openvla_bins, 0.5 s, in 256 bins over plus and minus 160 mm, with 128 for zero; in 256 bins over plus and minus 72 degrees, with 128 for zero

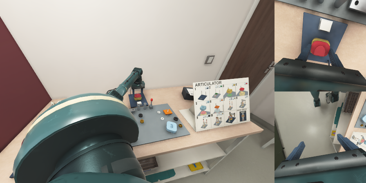R 386 138 44, 0 85 53, -50 -46 73, 110. L 4 28 803, 0 85 53, -98 11 -16, 59. Base. Head 60 32. Camera 512, 0 -85 -53

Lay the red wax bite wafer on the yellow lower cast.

128 128 128 128 128 128 255 128 128 128 128 128 128 165 128 128 128 128 128
